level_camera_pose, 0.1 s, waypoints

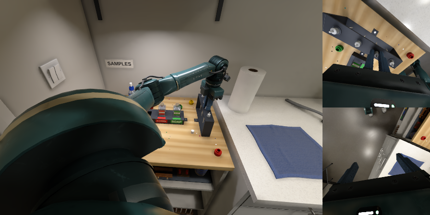R 378 177 3, 0 100 0, -50 0 87, 110. L 224 417 547, -1 100 0, 27 0 -96, 14. Base. Head 60 38. Camera 1417, 0 61 79, 100 0 0
R594544251500600500450500587110 L556604387499600500527500404014 B500500500 E500500

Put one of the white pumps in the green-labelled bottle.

R595545251 L556604387499600500526501404009
